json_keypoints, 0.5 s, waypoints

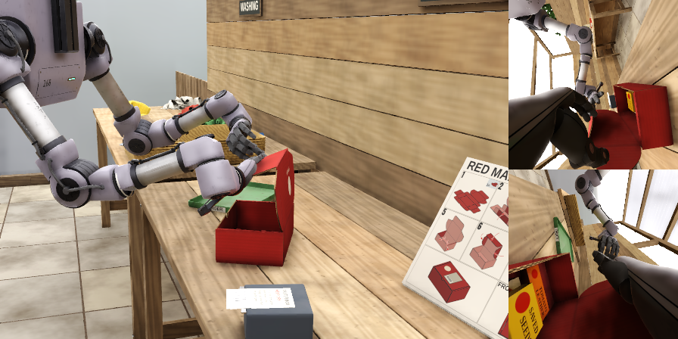R 598 -21 132, 56 56 -61, -37 83 42, 29, tips 55 104 74, 30 143 97, 5 154 102, -20 144 98, -44 123 85. L 548 180 190, 75 -51 -41, 46 86 -22, 56, tips 15 -11 125, 24 -82 125, 5 -82 125, -14 -83 122, -35 -82 109. Base. Camera 837 -1385 523, -18 96 -23, 98 19 1
{"right": {"points": [530.9, -88.1, 205.2, 607.2, -41.7, 121.3, 589.1, -0.8, 141.9], "thumb": [55.2, 104.0, 74.3], "index": [30.3, 143.0, 96.9], "middle": [5.0, 153.5, 101.7], "ring": [-20.1, 144.2, 97.8], "little": [-44.5, 123.0, 84.5]}, "left": {"points": [457.7, 241.2, 239.6, 565.6, 212.6, 181.6, 530.8, 147.4, 198.5], "thumb": [15.0, -11.3, 124.5], "index": [23.7, -82.0, 125.3], "middle": [5.0, -82.4, 125.0], "ring": [-14.0, -83.0, 121.8], "little": [-35.4, -82.2, 109.4]}, "base": [0.0, 0.0, 0.000]}

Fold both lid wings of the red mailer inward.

{"right": {"points": [471.6, -167.8, 230.7, 559.3, -124.8, 156.7, 539.5, -83.0, 174.0], "thumb": [55.3, 104.0, 74.2], "index": [30.7, 142.5, 97.6], "middle": [5.0, 153.6, 101.5], "ring": [-19.9, 144.0, 97.3], "little": [-44.3, 124.0, 83.8]}, "left": {"points": [456.7, 241.0, 239.1, 564.6, 212.3, 181.0, 529.9, 147.3, 197.9], "thumb": [15.1, -11.1, 124.0], "index": [23.8, -81.8, 125.3], "middle": [5.0, -81.4, 124.9], "ring": [-14.3, -82.8, 121.8], "little": [-35.2, -82.3, 109.4]}, "base": [-0.1, 0.0, 0.000]}
